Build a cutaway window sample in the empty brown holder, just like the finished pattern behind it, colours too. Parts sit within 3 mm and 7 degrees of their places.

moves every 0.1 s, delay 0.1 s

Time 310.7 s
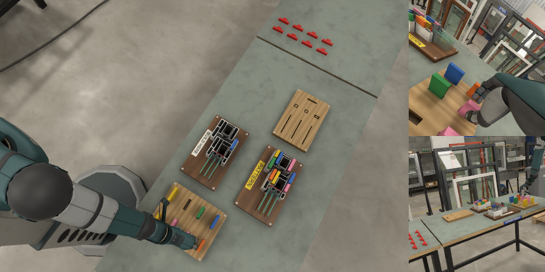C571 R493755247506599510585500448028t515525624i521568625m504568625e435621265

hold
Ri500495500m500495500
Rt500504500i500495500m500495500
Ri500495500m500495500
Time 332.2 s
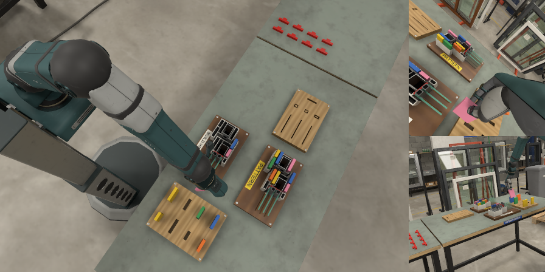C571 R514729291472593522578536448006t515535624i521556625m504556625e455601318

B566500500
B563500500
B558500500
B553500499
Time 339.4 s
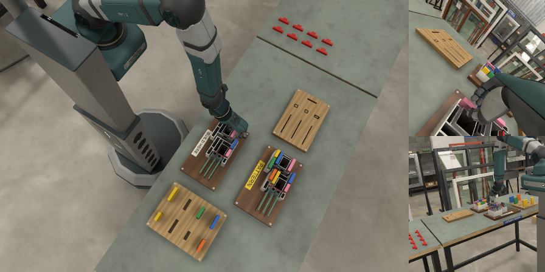C571 R539752345500600504586502449017t515530624i521562625m504563626e493614365

R495479501
R485483502499500500500
R471493503499501500500
R462500504498501500500
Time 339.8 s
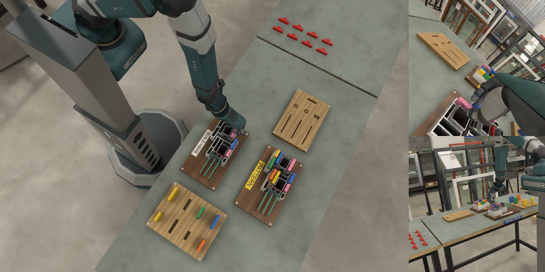C571 R534745346500600503586501449018t515530624i521563625m504563626e489607366

R458502505498501500500
R467503504498501500500
R484502501
R496501500
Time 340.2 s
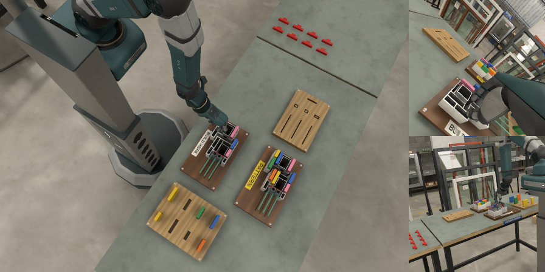C571 R519746348500600500585499448018t515530624i521563625m504563626e487605364

hold
hold
B497500500
B489500500
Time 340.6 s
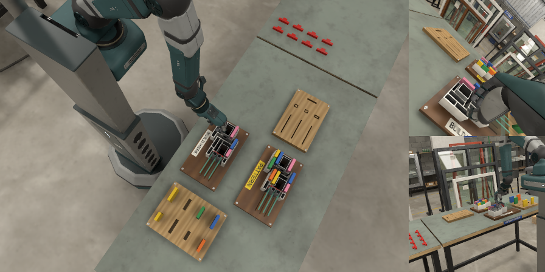C571 R518746348500600499585500448018t515530624i521563625m504563626e486605363

B478500500
B466500500
B456500500
B448500501
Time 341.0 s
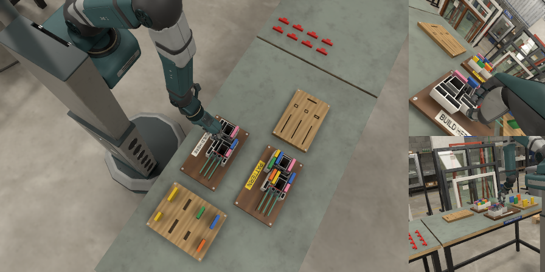C571 R513746338500600499585500448018t515530624i521563625m504563626e482605356

B442500501
B437500500
B435500500
B436500501
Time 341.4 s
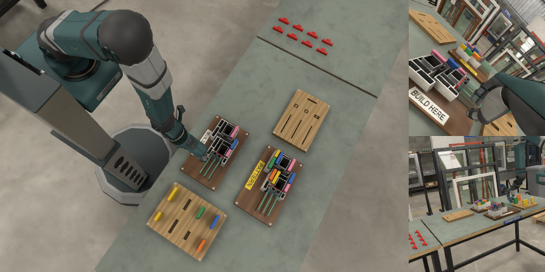C571 R499746316500600500585500448018t515530624i521563625m504563626e469605334

B439500501
B444500500
B451500500
B460500500
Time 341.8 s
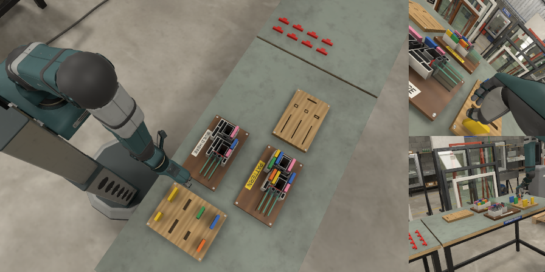C571 R485746294500600500585500448018t515530624i521563625m504563626e455605312

B470500500
B482500500
hold
hold
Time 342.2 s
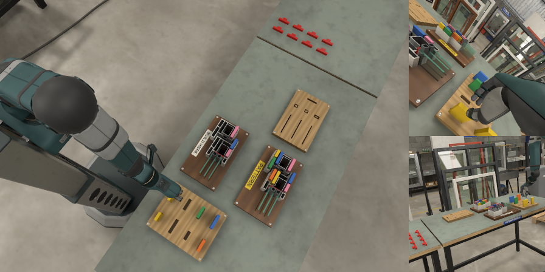C571 R479746284500600500585500448018t515530624i521563625m504563626e447605300

hold
hold
hold
hold
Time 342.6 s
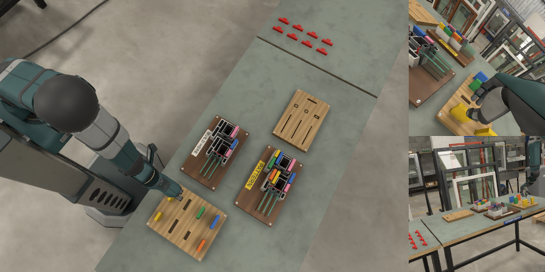C571 R480746284500600500585500448018t515530624i521563625m504563626e447605300

hold
R499512498t500495500i500505500m500505500
R498523495499500501500
R499523496
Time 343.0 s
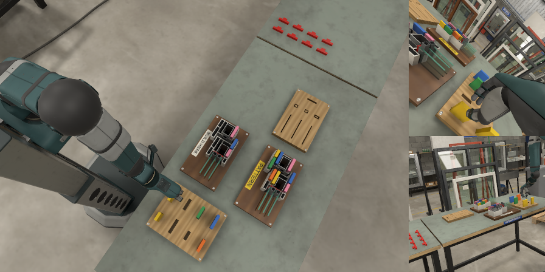C571 R479749284500600499585500448022t515528624i521565625m504566626e448607299

R500517498i500502500
R500509500
hold
hold
